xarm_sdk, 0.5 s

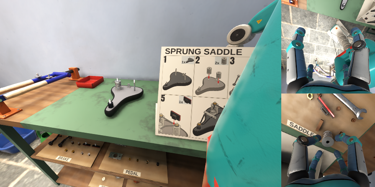R 125 -652 89, 0 -1 -100, -95 -31 1, 49, tips 0 -31 123, 31 0 123, 0 31 123, -31 0 123. L 419 -9 525, 0 0 -100, 0 -100 0, 126, tips 0 73 123, 73 0 123, 0 -73 123, -73 0 123. Base. Head -49 29. Camera 136 -68 277, 58 -66 -48, -75 -66 0
right.set_servo_cartesian([125.4, -652.1, 88.7, 179.7, -0.6, -72.1])
right.set_gripper_position(330)
right.move_thumb(0.0, -31.2, 123.3)
right.move_index(31.1, 0.0, 123.3)
right.move_middle(0.0, 31.2, 123.4)
right.move_ring(-31.1, 0.0, 122.9)
left.set_servo_cartesian([419.2, -8.8, 525.2, 180.0, 0.1, 0.0])
left.set_gripper_position(850)
left.move_thumb(0.0, 72.7, 123.1)
left.move_index(72.8, 0.0, 123.1)
left.move_middle(0.0, -72.8, 123.1)
left.move_ring(-72.8, 0.0, 123.1)
base.move(0.0, 0.0, 0.0)
head.move(-48.7, 28.5)

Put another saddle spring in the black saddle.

right.set_servo_cartesian([125.2, -649.7, 58.7, 179.7, -0.6, -72.1])
right.set_gripper_position(259)
right.move_thumb(0.0, -25.0, 121.4)
right.move_index(23.4, 0.0, 121.3)
right.move_middle(0.0, 23.4, 121.4)
right.move_ring(-24.1, 0.0, 121.1)
left.set_servo_cartesian([419.1, -8.9, 525.2, 180.0, 0.1, 0.0])
base.move(0.1, 0.0, 0.0)
